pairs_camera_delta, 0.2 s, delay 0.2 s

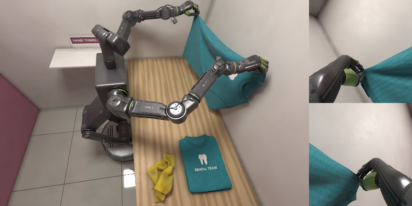R 529 -166 719, 87 37 34, 50 -60 -63, 0, tips 14 41 123, 22 56 126, 4 57 126, -12 49 122, -27 51 109. L 293 -627 1017, 80 10 59, -55 52 65, 0, tips 20 -49 120, 24 -62 127, 4 -52 123, -13 -52 121, -28 -53 109. Base. Camera 1020, 7 -56 -82

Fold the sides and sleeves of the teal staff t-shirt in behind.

R: position x=+2 y=+23 z=-15 rotation rx=+0.3 ry=+5.1 rz=+3.7 grip=-1 thumb thumb_x=+3 thumb_y=+18 thumb_z=-7 index index_x=-2 index_y=-13 index_z=-5 middle middle_x=+0 middle_y=-7 middle_z=-3 ring ring_x=+0 ring_y=+0 ring_z=+0 little little_x=+0 little_y=+0 little_z=+0 | L: position x=+58 y=+6 z=+2 rotation rx=+0.3 ry=+4.7 rz=+3.7 thumb thumb_x=+1 thumb_y=-30 thumb_z=-20 index index_x=-5 index_y=+28 index_z=-12 middle middle_x=+1 middle_y=+6 middle_z=-3 ring ring_x=+0 ring_y=+0 ring_z=+0 little little_x=+0 little_y=+0 little_z=+0 | base forward=+0 left=+0 turn_left=+0.0
